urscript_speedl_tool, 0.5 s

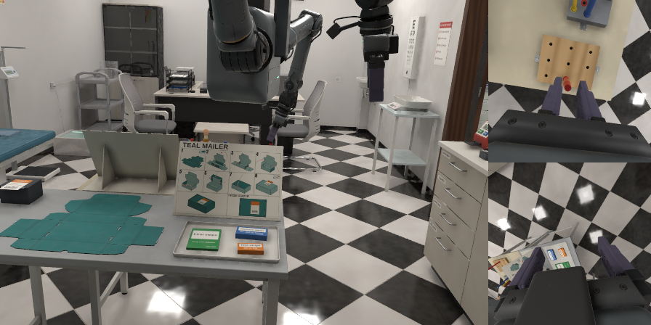R 296 100 956, 16 97 16, -21 19 -96, 94. L 147 468 2022, -34 94 2, 5 0 100, 27. Base. Camera 681, 1 28 96, 100 -4 0

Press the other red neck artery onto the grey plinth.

speedl(in_tool([0.000, 0.000, 0.000, 0.00, 0.00, 0.00]), a=5) # right
rq_move(0) # right
speedl(in_tool([-0.009, -0.001, 0.023, 0.00, 0.00, 0.00]), a=5) # left
rq_move(181) # left
set_base([0.000, 0.000, 0.000])
